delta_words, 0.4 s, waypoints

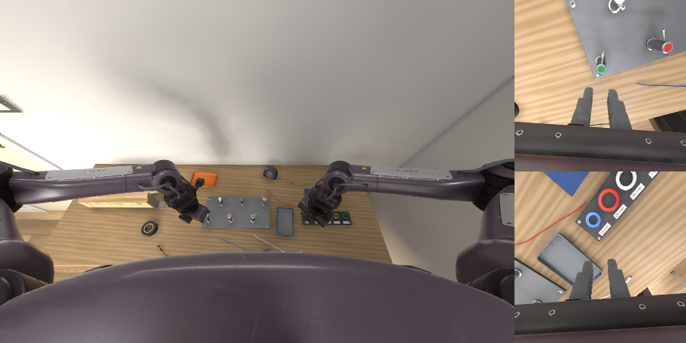R 202 672 207, 0 100 0, 71 0 -71, 19. L -228 670 209, 0 100 -1, 91 0 -41, 19. Base. Head 0 57. Camera 786, 0 84 54, 100 0 0

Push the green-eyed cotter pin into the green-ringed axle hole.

R right 0 tipaway 0 L up 61 away 1 tipaway 0 B500500500
